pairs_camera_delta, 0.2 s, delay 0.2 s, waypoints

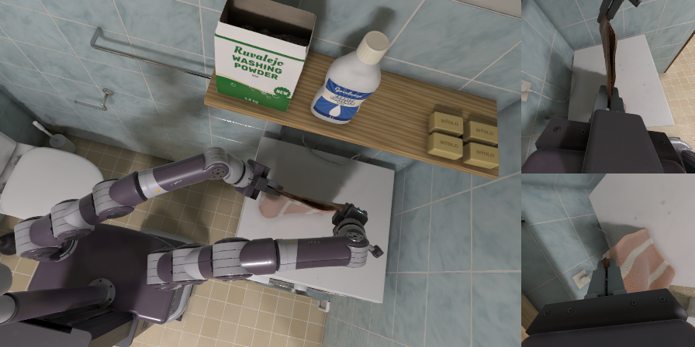R 258 107 922, 21 -30 93, -44 82 37, 8. L 45 46 911, 70 32 64, -43 90 2, 9. Camera 2062, 11 -31 -95

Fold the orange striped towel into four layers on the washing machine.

R: position x=-20 y=+75 z=-29 rotation rx=-2.6 ry=-1.9 rz=-0.2 grip=+1 | L: position x=-22 y=+76 z=-29 rotation rx=-11.2 ry=-11.3 rz=-2.8 grip=-1
